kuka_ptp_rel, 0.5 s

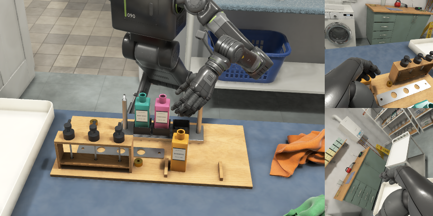R joints 118 49 -67 118 -128 94 -25, 497 -187 537, 83 53 -18, 50 -85 -17, 96, tips 15 -12 123, 21 106 124, 4 106 125, -13 107 122, -28 104 102. L joints 30 57 -1 105 73 -71 49, 514 338 205, 20 -65 -73, -96 -29 0, 76, tips 14 -1 124, 21 -92 126, 4 -92 126, -13 -93 122, -28 -94 107. Torso joints 292. Base. Camera 1506 694 933, -75 -31 -59, -40 92 3

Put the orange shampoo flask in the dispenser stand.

L: PTP_REL {A1 13.69, A2 -5.69, A3 -7.70, A4 -23.62, A5 0.72, A6 0.06, A7 -17.34}
L: GRIP(76.5)
